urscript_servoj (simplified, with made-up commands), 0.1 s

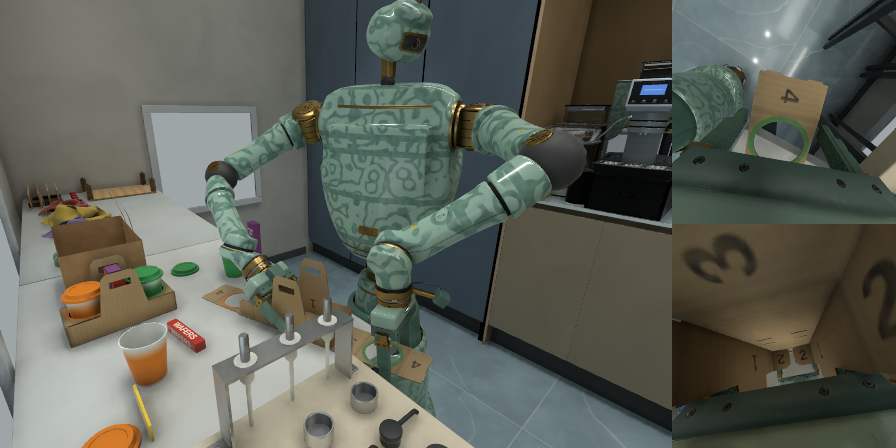R joints 61 40 -91 92 123 -35 -60, 432 -42 22, 2 80 -60, -100 2 0, 96. L joints 93 31 -125 100 96 -70 3, 435 193 5, 1 10 -99, 100 -2 1, 97. Torso joints 341. Base. Camera 967 355 456, -83 -46 -32, -49 87 1
right: servoj([1.0621, 0.6924, -1.5903, 1.6039, 2.1440, -0.6109, -1.0474])
right: rq_move(33)
left: servoj([1.6219, 0.5462, -2.1852, 1.7409, 1.6706, -1.2244, 0.0499])
left: rq_move(31)
set_torso([0.341])
set_base([0.000, 0.000, 0.0000])

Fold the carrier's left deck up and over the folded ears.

right: servoj([1.0227, 0.6860, -1.5569, 1.5800, 2.1897, -0.6256, -1.1042])
left: servoj([1.6174, 0.5420, -2.1843, 1.7343, 1.6694, -1.2219, 0.0481])
set_base([0.000, 0.000, -0.0001])
